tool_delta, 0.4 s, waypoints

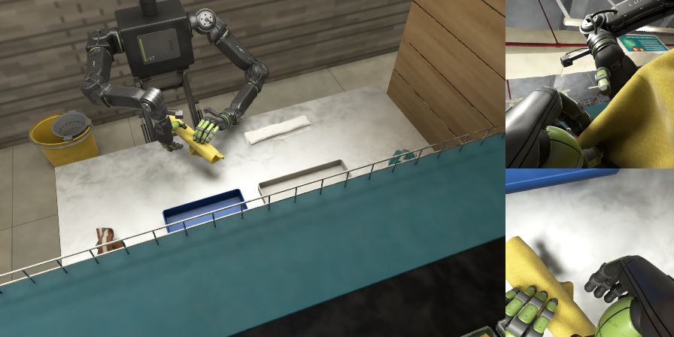R -289 1147 1109, 42 71 57, -31 70 -65, 55, tips 14 12 125, 21 81 125, 4 82 125, -13 82 122, -28 85 109. L -234 1178 1117, -50 27 -82, 9 96 26, 8, tips 16 -36 124, 21 -58 124, 4 -59 124, -12 -57 122, -28 -57 109. Base. Camera 2164, -2 77 64, 100 2 0

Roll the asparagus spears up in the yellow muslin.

R479510450484489488503t500499500i500502500m500500500r500501500l500501500 L500500500500500500492t500493498i500503499m500500500r500502499l500500500 B500500500
